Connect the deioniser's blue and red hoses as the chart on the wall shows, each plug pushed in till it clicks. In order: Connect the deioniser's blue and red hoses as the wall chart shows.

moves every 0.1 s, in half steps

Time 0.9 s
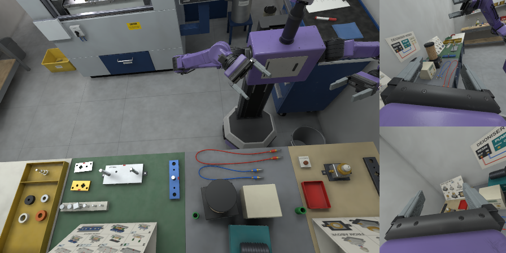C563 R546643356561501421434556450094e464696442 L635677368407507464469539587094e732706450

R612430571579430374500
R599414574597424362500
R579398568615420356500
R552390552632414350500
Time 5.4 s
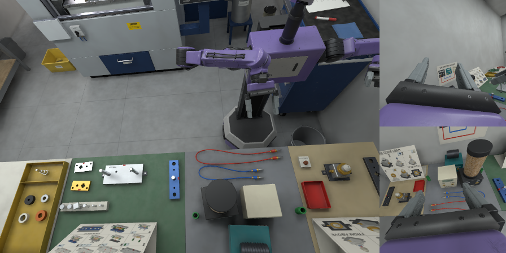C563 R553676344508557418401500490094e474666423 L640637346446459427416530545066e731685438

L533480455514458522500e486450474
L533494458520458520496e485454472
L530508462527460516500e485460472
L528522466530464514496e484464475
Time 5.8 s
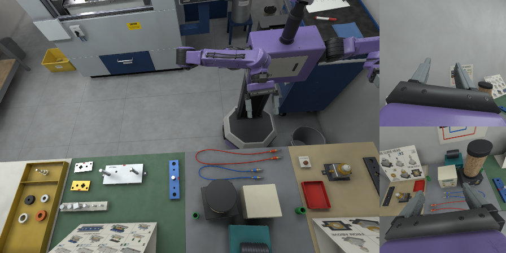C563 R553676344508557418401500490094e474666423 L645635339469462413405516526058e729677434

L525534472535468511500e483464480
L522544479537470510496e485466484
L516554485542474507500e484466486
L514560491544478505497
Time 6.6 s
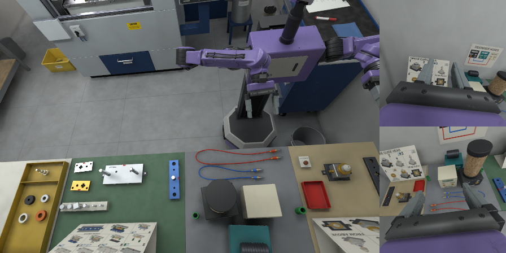C563 R553676344508557418401500490094e474666423 L650653335496506400400503504044e724668429

L493574523549496499500
L490574530549500499500
L488572536549502499500
L485570540548506501496
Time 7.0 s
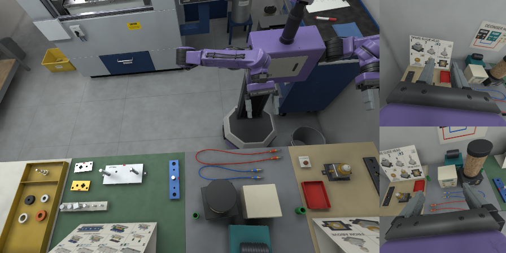C563 R553676344508557418401500490094e474666423 L649665339497534406400501503040e723666428

L487564539545506500500
L488556536539506499500
L492540524529504501500
L494522513
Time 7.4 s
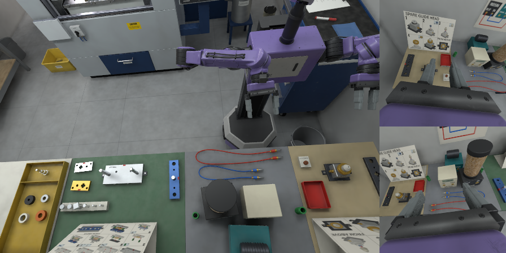C563 R553676344508557418401500490094e474666423 L647675345495555417400501507036e723665428

hold
hold
hold
hold
B500500496
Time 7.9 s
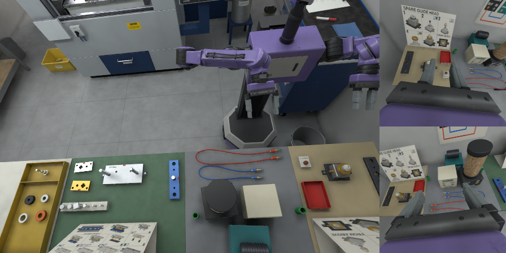C563 R553676344508557418401500490094e474666423 L647676346494557418400500507036e723665428

B500500488
B500500479
R497500502 B500500470
B500500463
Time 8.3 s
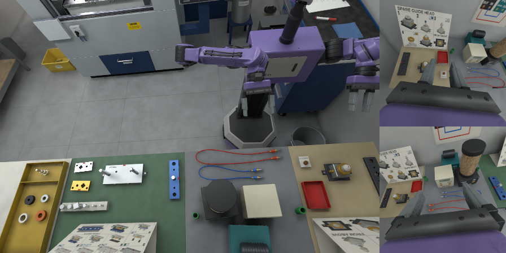C563 R547676347504557418400500495094e473666429 L641676343490557418401500512036e721665422

L496500501 B500500455
B500500448
B500500441
R498500501 B500500434
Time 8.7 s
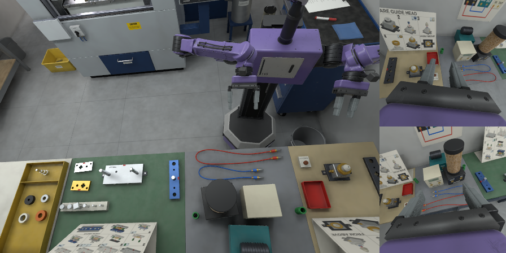C563 R531676355493557418400500509094e469666447 L624676339479557421403500525036e714665405

B500500429
B500500424
R499500502 B500500420
L500498500501502498500 B500500415
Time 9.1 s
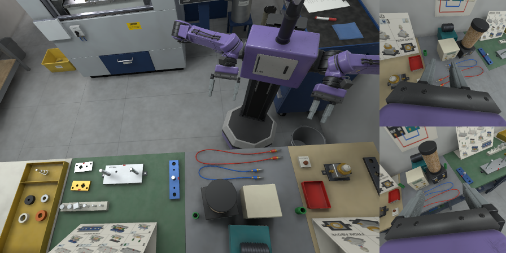C563 R510676371476557421404500529094e468667474 L597676336463557427411500545036e699665383

B500500412
B500500410
L499500502500500500500 B500500409
B500500409
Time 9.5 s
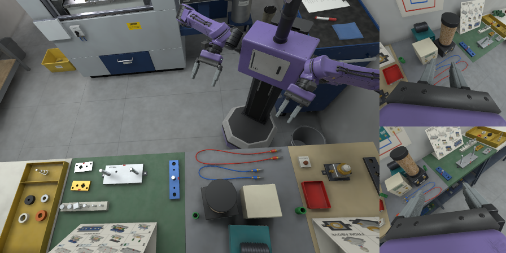C563 R490676395458557429414500551094e475667506 L566676340446558439425500566036e676665360

B500500409
B500500410
B500500412
B500500415
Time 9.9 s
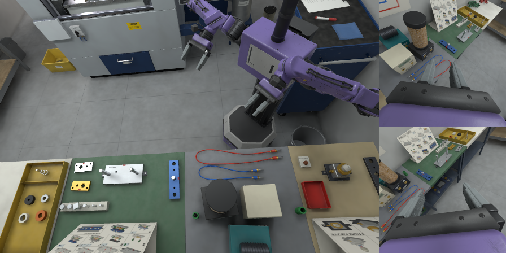C563 R477676424442557442429500571094e489667535 L537676352433558454443500582036e649664344

B500500418
B500500422
B500500427
B500500433
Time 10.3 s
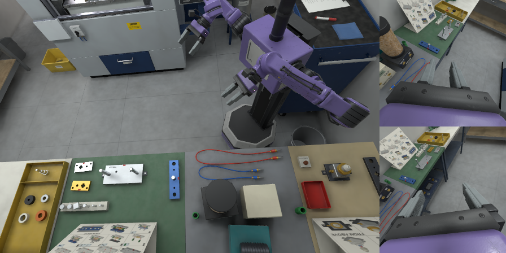C563 R471676451431557456447500585094e507667557 L514676368424558469463500593036e621664336

B500500439
B500500446
B500500453
L501500498 B500500460
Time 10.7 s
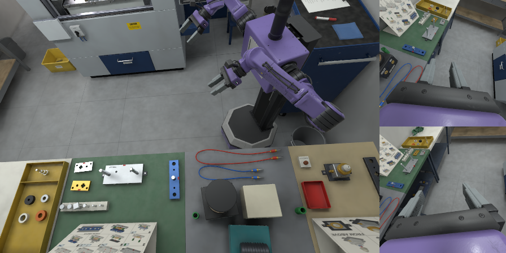C563 R471676471425557467460500592094e523667570 L500676382420558482477500597036e601664334

R499500498 B500500468
B500500477
B500500486
R501498496 L503500497 B500500493
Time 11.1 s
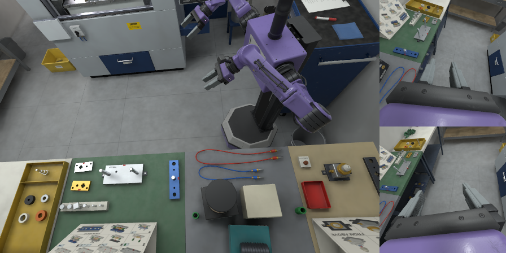C563 R472676480422557473467500594094e531667575 L495676389419558487484500599036e592665334

B504500498
B511500500
B519500501
B527500501
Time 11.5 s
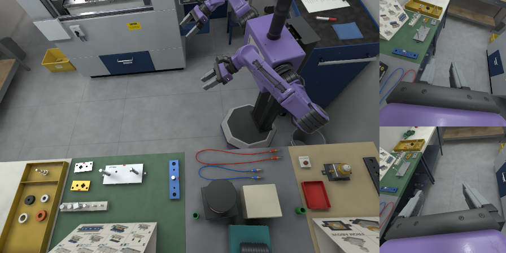C563 R470676479422557473467500595094e528666574 L492676388419557488485500599036e589665333

B536500501
B544500500
R496502499 B550500500
B556500500
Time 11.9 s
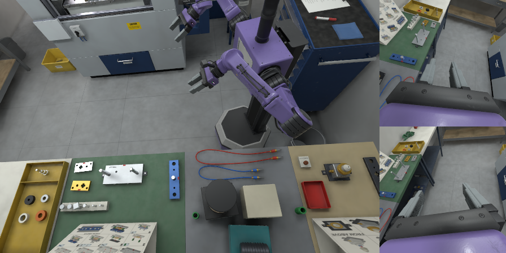C563 R453676475422557473467500595094e512666570 L476676384419557488485500599036e573665329

B562500500
B567500499
B571500499
B574500500
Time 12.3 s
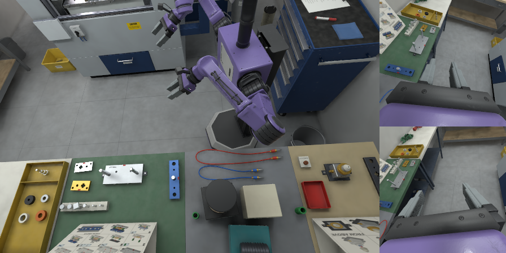C563 R428676469422557473468500595094e487666563 L451676378419557488485500599036e548665323

B576500500
B578500500
B579500499
B578500500
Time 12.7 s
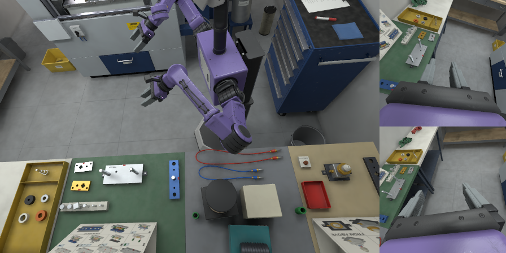C563 R398676462422557473468500595094e457666556 L421676370419558488485500599036e518665315

B576500499
B574500500
B572500499
B568500500
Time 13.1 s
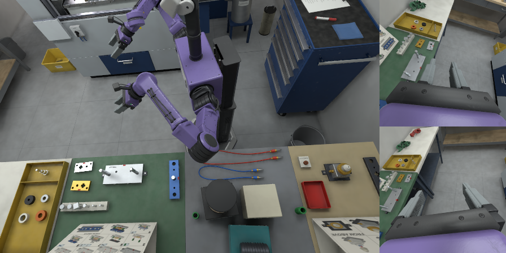C563 R369676455422557473468500595094e428666549 L391676363419558488485500599036e489665308

B563500500
B557500500
B550500500
R506498500500500500500 B544500500
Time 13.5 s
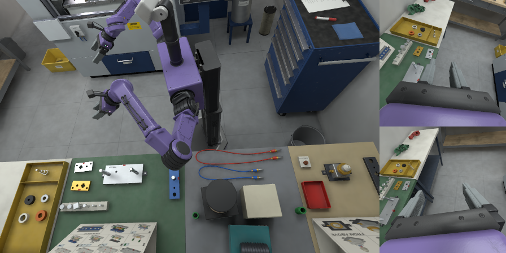C563 R345677449422557473468500595094e405666543 L368677358419558488485500599036e466665302

B536500500
R504498501 B529500500
B520500500
B512500500
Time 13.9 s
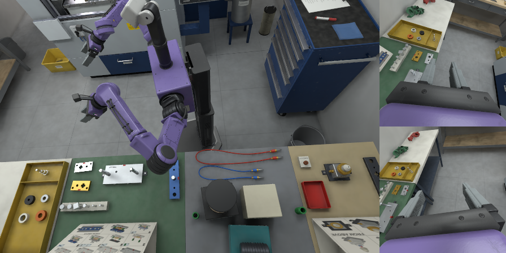C563 R334677446423557473468500595094e393666540 L356677355419558488485500599036e454665299

hold
B501500504
B500500511
B500500520
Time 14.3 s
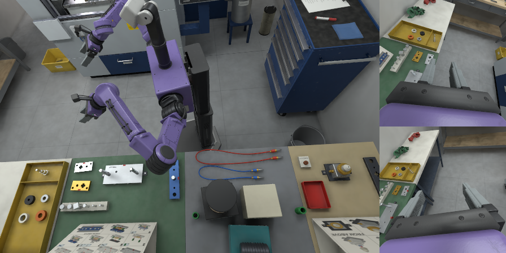C563 R333676445423557473467500594094e391666539 L357676354419557487484500599036e454665299

B499500527
L499502496500498500500 B500500534
R501500498 B500500541
B500500547
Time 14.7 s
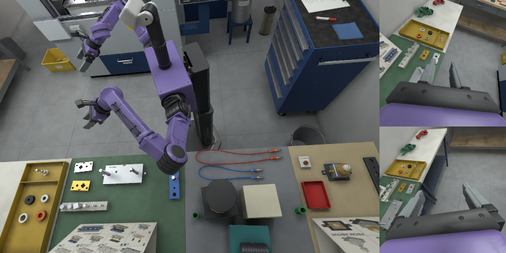C563 R332676433425557466459500591094e382666533 L364676345421558479475500597036e466665299

B500500553
B500500559
R500500498 B500500565
L502498498 B500500570
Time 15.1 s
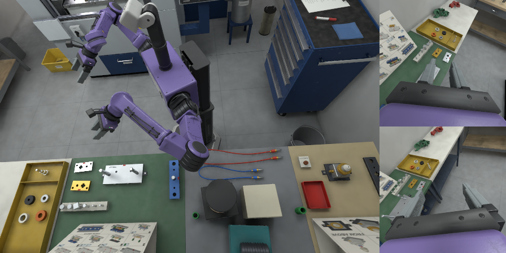C563 R333677413432557455445500583094e366666519 L378676330425558467460500591036e486665302

B500500574
B500500579
L502500500 B500500582
B500500586
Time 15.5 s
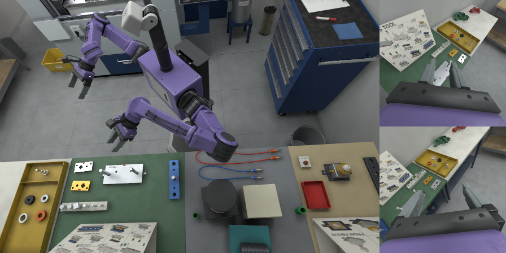C563 R339676386443557441428500570094e349666497 L401676315434558452441500581036e513665310

R502498498 B500500588
R502498498500498500500 B500500590
B500500591
B500500593
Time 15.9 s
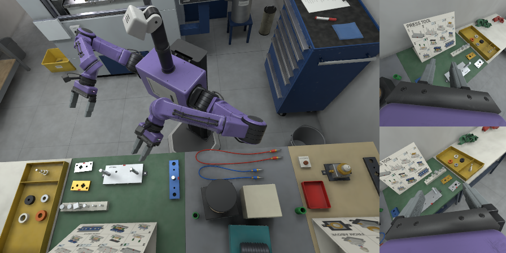C563 R353676358460557429413500549094e335666468 L431676304448558437423500564036e540665327

B500500594
B500500593
B500500592
B500500591
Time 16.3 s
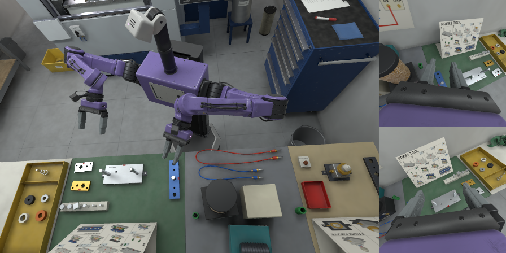C563 R375676333479557421403500525094e329666435 L463676301466558426409500542036e563665351

B500500589
B500500586
B500500583
R499500501 B500500579
